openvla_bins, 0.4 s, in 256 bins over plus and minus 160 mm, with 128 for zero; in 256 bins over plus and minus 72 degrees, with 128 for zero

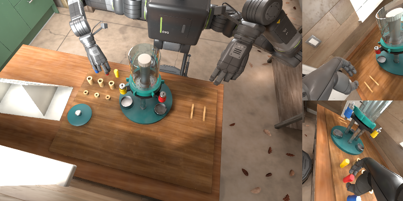R -246 -173 862, -1 44 90, 56 75 -37, 27, tips 15 25 125, 24 67 126, 7 68 125, -10 40 66, -21 39 60. L 234 -87 578, -1 45 89, 49 -78 40, 20, tips 15 -29 124, 24 -64 125, 6 -64 126, -10 -41 66, -21 -39 60. Base. Camera 755, 1 -45 -89

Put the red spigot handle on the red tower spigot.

128 129 129 128 128 128 9 128 132 128 128 123 128 128 123 128 128 128 128 128 128 128 128 128 128 128 128 128 53 128 128 128 128 128 128 128 128 128 128 128 128 128 128 128 128 128 128
